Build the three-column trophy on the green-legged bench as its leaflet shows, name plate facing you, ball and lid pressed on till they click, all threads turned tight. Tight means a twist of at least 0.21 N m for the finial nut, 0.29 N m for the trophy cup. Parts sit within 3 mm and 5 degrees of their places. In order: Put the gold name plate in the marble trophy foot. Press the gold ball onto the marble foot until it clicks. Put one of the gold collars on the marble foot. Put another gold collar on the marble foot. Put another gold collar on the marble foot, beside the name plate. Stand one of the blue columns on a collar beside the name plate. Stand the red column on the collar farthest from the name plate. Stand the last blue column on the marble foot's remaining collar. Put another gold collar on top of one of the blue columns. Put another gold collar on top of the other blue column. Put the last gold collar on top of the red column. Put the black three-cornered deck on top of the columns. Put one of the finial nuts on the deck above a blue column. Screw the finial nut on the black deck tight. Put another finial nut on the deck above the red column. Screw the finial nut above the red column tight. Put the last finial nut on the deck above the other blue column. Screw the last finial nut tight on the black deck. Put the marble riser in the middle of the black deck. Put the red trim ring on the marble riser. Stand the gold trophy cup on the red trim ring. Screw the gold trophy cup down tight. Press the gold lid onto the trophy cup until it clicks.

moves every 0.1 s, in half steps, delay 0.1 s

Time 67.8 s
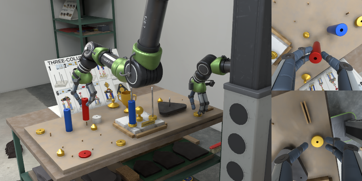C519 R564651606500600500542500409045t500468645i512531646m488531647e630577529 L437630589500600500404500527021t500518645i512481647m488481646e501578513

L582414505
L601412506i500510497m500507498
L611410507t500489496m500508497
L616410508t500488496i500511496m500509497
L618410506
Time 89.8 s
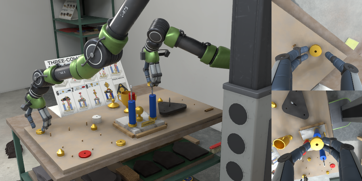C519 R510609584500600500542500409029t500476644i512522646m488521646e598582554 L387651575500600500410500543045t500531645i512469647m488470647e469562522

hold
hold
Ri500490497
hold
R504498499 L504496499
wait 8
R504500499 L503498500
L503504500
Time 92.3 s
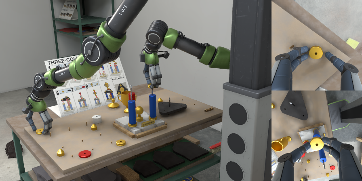C519 R511612584503600499542498409029t500476644i512522646m488521646e598582554 L388655575500600500410500543045t500531645i512469647m488470647e467560523

hold
hold
hold
R503518500
R503534500
R503546500 L503498498
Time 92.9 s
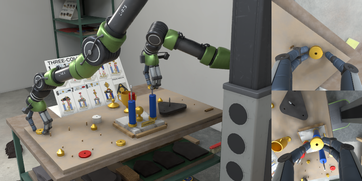C519 R511613584503600499542498409029t500476644i512522646m488521646e598582554 L388655575500600500410500543045t500531645i512469647m488470647e467560523

R503544500
R503532500
hold
hold
hold
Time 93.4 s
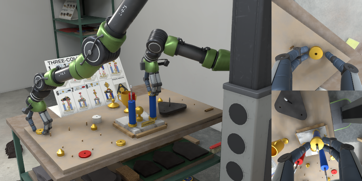C519 R511620584503600499542498409028t500476644i512522646m488521646e600582553 L388655575500600500410500543045t500531645i512469647m488470647e467560523

hold
Rt500508498i500492497m500493498 Lt500496500i500504500m500504500
Rt500503499i500497499m500498499 Lt500495500i500505500m500505500
Rt500499500i500501500m500501500 Lt500495500i500505500m500505500
Rt500498500i500502500m500502500 Lt500495500i500505500m500505500
Rt500497500i500503500m500503500 Lt500495500i500505500m500505500
Rt500496500i500504500m500504500 Lt500495500i500505500m500505500
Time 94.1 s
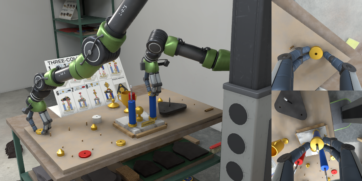C519 R511620584503600499542498409033t500474645i512524646m488523646e600582553 L388655575500600500410500543033t500525646i512475647m488476647e467560523

Rt500488500i500513500m500514500 Lt500498500i500501500m500501500
Rt500480501i500520500m500521500 Lt500493497i500505498m500505498
Rt500474501i500525500m500526500 Lt500488495i500508497m500508497
Rt500472500i500527500m500527500 Lt500487495i500510497m500510497
Rt500473500i500523501m500523501 Li500511497
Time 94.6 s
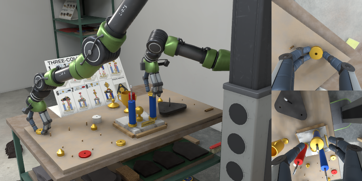C519 R511620584503600499542498409081t500450646i512547647m488548647e600582553 L388655575500600500410500543029t500522645i512476646m488477646e467560523

Rt500481500i500518501m500518501 Lt500489497m500510497
Rt500488500i500513500m500513500
Ri500508499m500508499
hold
hold
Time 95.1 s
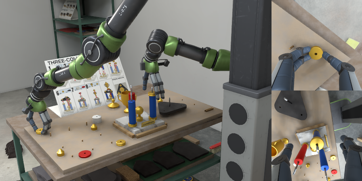C519 R511620584503600499542498409126t500425646i512573647m488573647e600582553 L388655575500600500410500543028t500522645i512476646m488478646e467560523

R504496499 L503494500
R514484502 L506478501
R527474507500496500500 L516460501
R546484523498494501500 L544440503
R561504540498490501500 L577426504m500507498
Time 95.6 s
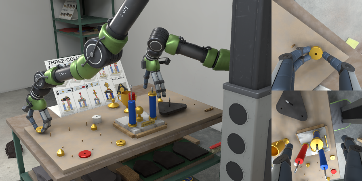C519 R512618585503600499543498410126t500425646i512573647m488574647e601582553 L388652575500600500410500543028t500522645i512476646m488479646e469561522

R565530559498490501500 L610422502
R559548576501490502500 L630422500
R550564590501490502500 L640426496
R544576599502490503500 L642430492
R543582604502488503500 L641432490
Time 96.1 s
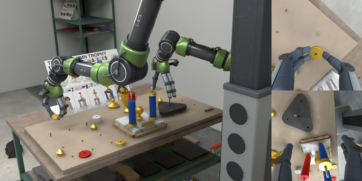C519 R523625598502600498549498413126t500425646i512574647m488574647e609582551 L410638575499600500410499543028t500522645i512476646m488478646e489575512

R544586606502488503500 L642432489
R539584605502488503500 L642432489
R531578601502490503500 L645432489
R521570581 L645434489
R513560555504496502500 L642434489
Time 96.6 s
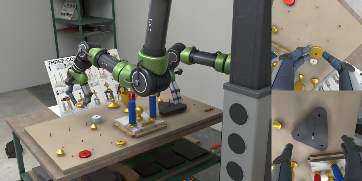C519 R531643620501600499556499417126t500425646i512574647m488574647e608582552 L440624573499600500410499543028t500522645i512476646m488478646e509581498

R505540531 L642434489
L642434489
L644436488
R502502499 L645440489
L645448489
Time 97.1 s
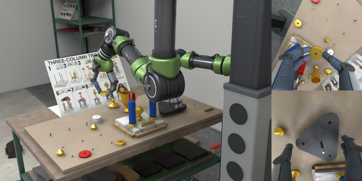C519 R531648624500600500556500417126t500425646i512574647m488574647e606582553 L464612571499600500410499543028t500522645i512476646m488478646e516582490

L638460490
L612486491
L581510493
L548520495
hold
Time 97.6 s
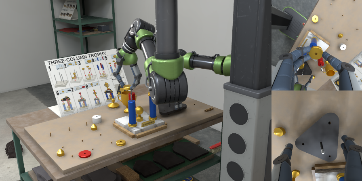C519 R532648624500600500556500417126t500425646i512574647m488574647e607582553 L487608569499600500410499543028t500522645i512476646m488478646e519582483

hold
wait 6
R499498498 L499500498
hold
hold
L500500497
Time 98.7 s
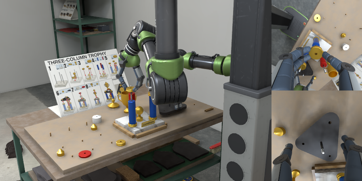C519 R531648624500600500556500417126t500425646i512574647m488574647e606582553 L488609569500600500410500543028t500522645i512476646m488478646e519582481

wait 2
L502502499499498498500
L502504499499498496500
L502508499498500494500
L500512497
L500514497
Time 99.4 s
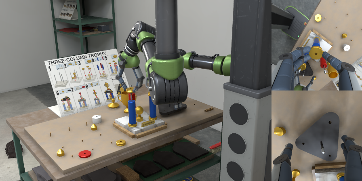C519 R531648624500600500556500417126t500425646i512574647m488574647e606582553 L488610569502600499410502543028t500522645i512476646m488478646e519582482

L500514497500500500500
hold
hold
hold
L502500499
hold
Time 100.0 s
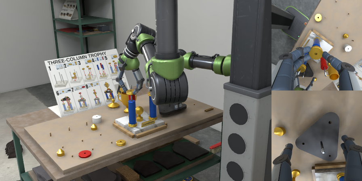C519 R531648624500600500556500417126t500425646i512574647m488574647e606582553 L488612569502600499410503543028t500522645i512476646m488478646e519582481

hold
L502516499t500489497i500512496
L502534499
L502546499
L500544497
L500536497
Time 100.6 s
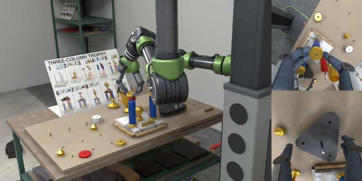C519 R531648624500600500556500417126t500425646i512574647m488574647e606582553 L488616569502600499410502543028t500523645i512477646m488478646e519582480

hold
hold
hold
hold
Lt500494499i500506499m500504499
Lt500499500i500501500m500501500
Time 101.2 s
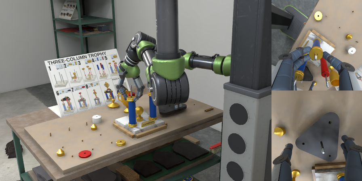C519 R531648624500600500556500417126t500425646i512574647m488574647e606582553 L488620569502600499410503543028t500523645i512477646m488478646e519582479

Lt500501500i500499500m500498500
Lt500503500i500497500m500497500
Lt500504500i500496500m500496500
Lt500506500i500494500m500495500
Lt500505500m500495500
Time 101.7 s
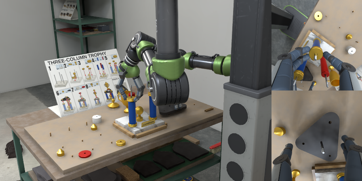C519 R531648624500600500556500417126t500425646i512574647m488574647e606582553 L488620569502600499410503543035t500526645i512474646m488475646e519582479

Li500498500
Lt500502500
hold
L501490494500498500500
L499472488500496500500
L497472472500486500500
